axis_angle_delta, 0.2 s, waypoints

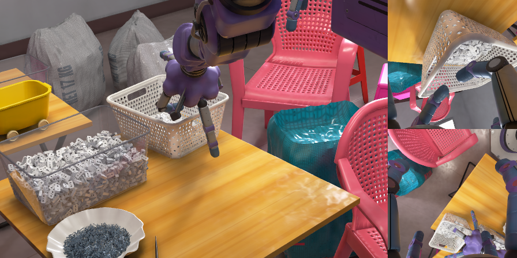R 664 -190 350, 0 0 -100, -12 99 0, 195, tips 0 -110 179, 109 0 179, 0 109 179, -109 0 179. L 840 96 120, 61 -10 -79, -4 99 -16, 26, tips 0 23 163, 146 0 158, 0 -23 163, -146 0 158. Camera -462 531 759, 84 -29 -46, -35 -94 -5

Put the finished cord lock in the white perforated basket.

right position: 0.0 0.0 0.0
left position: -1.6 0.3 1.4; rotation: 0.45 0.38 -0.81 9.6; gripper: 2.6; thumb: 0.0 0.1 0.0; index: -0.1 0.0 0.1; middle: 0.0 0.0 0.0; ring: 0.0 0.0 0.0
